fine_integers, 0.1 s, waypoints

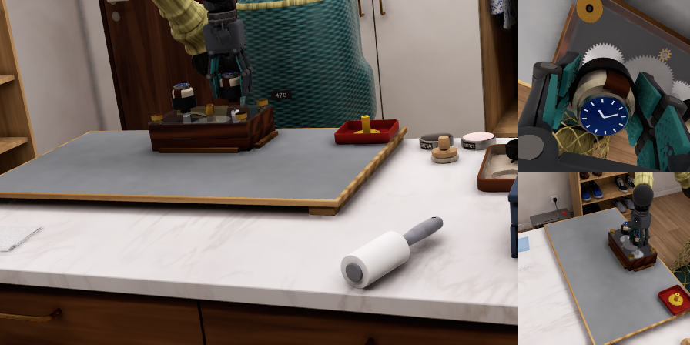R 704 20 159, 1 0 -100, 0 -100 0, 56. Camera 2530 616 540, -91 -28 -29, -25 96 -13
70353,1994,15855,-31412,-31,-79,5575

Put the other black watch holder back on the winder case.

70355,2007,15055,-31429,-26,-71,4475
